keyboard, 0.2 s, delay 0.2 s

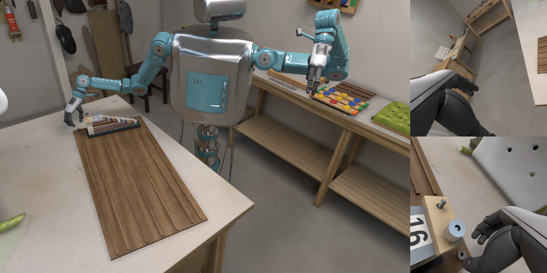R -637 868 1264, 1 100 0, -54 0 -84, 34, tips 15 22 125, 24 71 125, 7 71 125. L 396 426 930, 0 100 0, 23 0 97, 96, tips 15 12 123, 21 -106 124, 4 -106 125. Base. Camera 937, 3 59 81, 100 -5 0

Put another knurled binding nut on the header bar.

R> f2
